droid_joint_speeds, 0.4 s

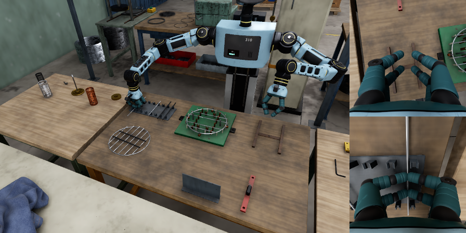R joints 41 71 -47 70 78 -81 87, 450 -552 1, 0 0 -100, -6 -100 0, 0, tips 19 -5 108, 19 6 108, -19 6 108, -19 -5 108. L joints 49 62 -44 128 -121 84 -48, 492 213 165, 51 -12 -85, -22 -98 0, 14, tips 19 15 131, 19 -15 131, -19 -15 131, -19 15 131. Torso joints 709. Base. Camera 1482 167 871, -72 -32 -61, -37 93 -6

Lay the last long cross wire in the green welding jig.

[0.26, 0.16, -0.06, 0.24, 0.08, -0.26, -0.17, 1.00, 0.000, 0.000, 0.000, 0.000, 0.000, 0.000, 0.000, 0.000, 0.000, 0.000, 0.000, 0.000, 0.00, 0.00, 0.00, 0.00, 0.00, 0.00, 0.00, 0.87, 0.000, 0.000, 0.000, 0.000, 0.000, 0.000, 0.000, 0.000, 0.000, 0.000, 0.000, 0.000, -0.001, 0.000, 0.000, 0.000]
